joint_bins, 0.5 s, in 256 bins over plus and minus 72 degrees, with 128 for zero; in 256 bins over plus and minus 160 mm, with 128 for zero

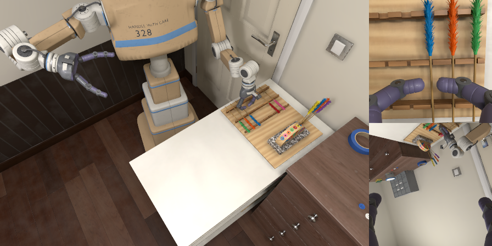R joints 74 67 -29 103 -73 39 6, 405 -252 491, 28 88 -37, -85 41 33, 126, tips 0 -74 146, 0 74 147. L joints 18 8 -4 94 27 -102 81, 440 342 58, 20 5 -98, 24 -97 0, 14, tips 0 15 130, 0 -15 131. Torso joints 585. Base. Camera 1042 -173 1062, -52 15 -84, 33 94 -4

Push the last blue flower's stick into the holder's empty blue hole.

128 128 128 128 128 128 128 255 128 128 128 128 128 128 128 127 128 126 128 130 128 28 128 128 128 128 128 128 128 128 128 128
